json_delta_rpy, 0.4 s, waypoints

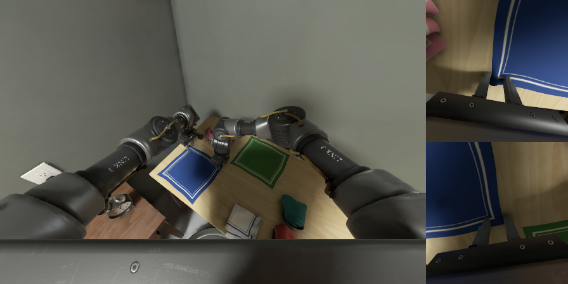R 512 -39 793, -1 1 -100, 80 -61 -1, 29. L 643 142 793, -1 1 -100, -80 61 1, 29. Base. Head 0 52. Camera 124 0 1504, 62 0 -79, 0 -100 0

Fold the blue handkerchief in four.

{"right": {"position": {"x": -5.5, "y": 4.2, "z": -2.1}, "rotation": {"roll": 0.1, "pitch": -0.1, "yaw": 0.0}, "grip": 0.11}, "left": {"position": {"x": -4.9, "y": 4.5, "z": -2.1}, "rotation": {"roll": 0.1, "pitch": 0.0, "yaw": 0.1}, "grip": 0.12}}
